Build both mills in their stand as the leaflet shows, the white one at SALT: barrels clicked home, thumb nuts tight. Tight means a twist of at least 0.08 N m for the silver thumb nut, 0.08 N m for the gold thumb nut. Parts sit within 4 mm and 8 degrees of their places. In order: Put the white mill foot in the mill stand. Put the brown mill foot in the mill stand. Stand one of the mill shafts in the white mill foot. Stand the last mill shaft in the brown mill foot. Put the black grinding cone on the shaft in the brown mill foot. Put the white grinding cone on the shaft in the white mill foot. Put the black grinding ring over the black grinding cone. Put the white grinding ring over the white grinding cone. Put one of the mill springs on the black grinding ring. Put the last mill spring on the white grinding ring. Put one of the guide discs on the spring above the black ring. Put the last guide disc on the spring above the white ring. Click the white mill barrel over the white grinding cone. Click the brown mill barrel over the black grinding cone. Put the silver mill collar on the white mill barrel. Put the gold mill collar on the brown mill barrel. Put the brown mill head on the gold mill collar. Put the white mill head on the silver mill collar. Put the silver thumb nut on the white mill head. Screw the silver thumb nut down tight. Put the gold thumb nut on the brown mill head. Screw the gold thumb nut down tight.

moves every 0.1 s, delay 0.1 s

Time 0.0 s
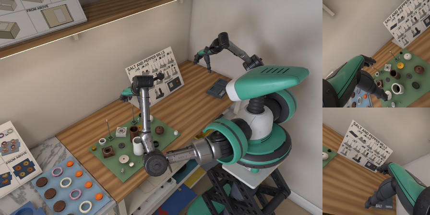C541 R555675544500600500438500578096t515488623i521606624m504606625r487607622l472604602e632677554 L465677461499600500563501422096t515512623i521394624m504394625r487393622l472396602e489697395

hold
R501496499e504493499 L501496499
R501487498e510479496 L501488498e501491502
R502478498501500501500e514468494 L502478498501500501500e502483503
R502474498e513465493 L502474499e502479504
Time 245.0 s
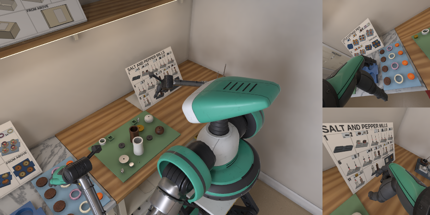C541 R486719538458590511525500597034t515513624i515580625m506544574r490540566l478539560e586692516 L412696368499600500588501453096t515512623i521394624m504394625r487393622l472396602e469713316

R458512464500486501500e471507495
R459513463500486500500e472508493
R459511463500485500500e471507492
R460513463500485501500e472506491
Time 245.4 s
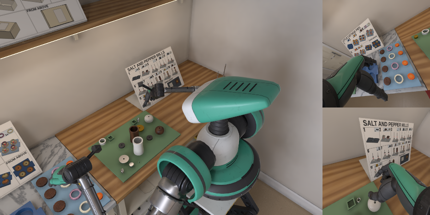C541 R469724523457590502505500600034t515513624i515580625m506544574r490540566l478539560e573695513 L412696368499600500588501453096t515512623i521394624m504394625r487393622l472396602e469713316

R460513463500485501500
R460511463500485501500
R460513462500485500500
R460513462500485500500e471503484
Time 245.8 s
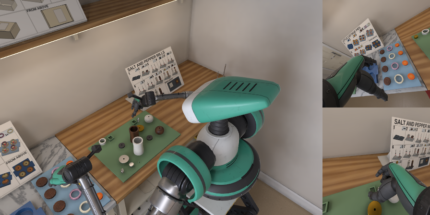C541 R452730506457590493483500598034t515513624i515580625m506544574r490540566l478539560e560698509 L412696368499600500588501453096t515512623i521394624m504394625r487393622l472396602e469713316

R460513463500484500500e471501483
R460512463500484501500e471501481
R460513463499485501500e470502478
R459512463499485501500e470501475
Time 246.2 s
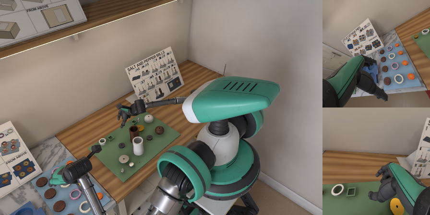C541 R435735490460590483461500592034t515513624i515580625m506544574r490540566l478539560e547699501 L412696368499600500588501453096t515512623i521394624m504394625r487393622l472396602e469713316

R460512464500485500500e469500472
R465511468500487501500e473500473
R474508476500491501500
R485505486500495501500
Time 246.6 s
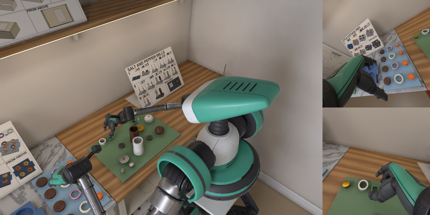C541 R419740475464590475443500582034t515513624i515580625m506544574r490540566l478539560e535699490 L412696368499600500588501453096t515512623i521394624m504394625r487393622l472396602e469713316

R494502494
hold
R501500501500500500500
hold
